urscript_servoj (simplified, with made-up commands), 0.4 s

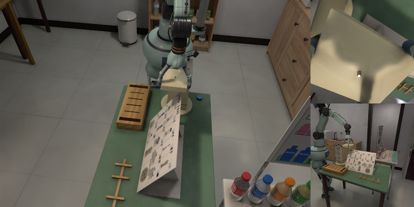R joints 13 21 102 1 52 6, 475 -111 337, 2 -1 -100, 94 -33 2, 133, tips 0 -78 147, 64 37 147, -63 37 146. Torso joints 315. Base. Camera 1279 -392 1041, -68 16 -72, 21 98 3
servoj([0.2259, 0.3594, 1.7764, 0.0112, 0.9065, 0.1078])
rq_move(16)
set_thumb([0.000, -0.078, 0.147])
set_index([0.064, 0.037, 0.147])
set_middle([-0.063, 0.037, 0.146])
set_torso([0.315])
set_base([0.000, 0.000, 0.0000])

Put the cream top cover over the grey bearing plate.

servoj([0.0248, 0.2235, 1.9298, -0.0058, 0.8981, 0.3188])
rq_move(42)
set_thumb([0.000, -0.073, 0.148])
set_index([0.048, 0.032, 0.149])
set_middle([-0.046, 0.030, 0.149])
